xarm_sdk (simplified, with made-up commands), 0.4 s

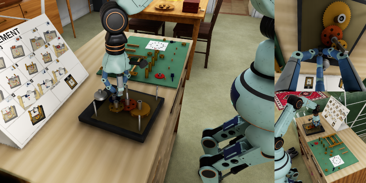R 483 271 72, 1 2 -100, 41 91 2, 15, tips 0 -14 146, 13 9 147, -15 6 146. Base. Camera 240 786 500, 25 -75 -61, -95 -31 -1
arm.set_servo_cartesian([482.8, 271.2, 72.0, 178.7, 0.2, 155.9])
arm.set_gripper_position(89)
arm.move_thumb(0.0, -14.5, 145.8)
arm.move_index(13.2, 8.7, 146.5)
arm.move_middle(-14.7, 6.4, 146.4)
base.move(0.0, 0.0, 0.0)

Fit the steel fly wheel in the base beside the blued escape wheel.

arm.set_servo_cartesian([482.7, 271.1, 71.1, 178.6, 0.2, 155.9])
arm.set_gripper_position(125)
arm.move_thumb(0.0, -20.5, 146.8)
arm.move_index(17.2, 10.7, 146.5)
arm.move_middle(-17.7, 10.4, 146.4)
